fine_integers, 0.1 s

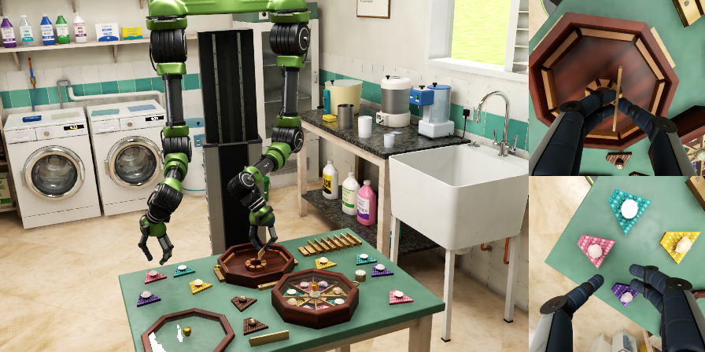R 431 -329 921, 0 0 -100, 54 84 0, 35, tips 0 -27 145, 12 25 147, -12 25 147. L 404 36 902, 0 0 -100, 55 83 0, 0, tips 0 8 144, 12 -8 146, -12 -8 146. Base. Camera 2063 -218 1747, -93 15 -33, 17 98 -4
43139,-32949,92123,-8834,-30095,-24,3534,0,-2701,14542,1152,2542,14653,-1152,2543,14652,40444,3641,90154,-9063,-30048,-56,0,0,816,14416,1151,-765,14585,-1151,-761,14585,0,0,0

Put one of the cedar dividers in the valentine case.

43153,-32952,92108,-8834,-30093,-30,3591,0,-2690,14509,1151,2575,14660,-1151,2576,14660,42949,-2464,90195,-13176,-28536,43,0,0,-368,13835,1152,206,14170,-1151,209,14169,-6,4,-4
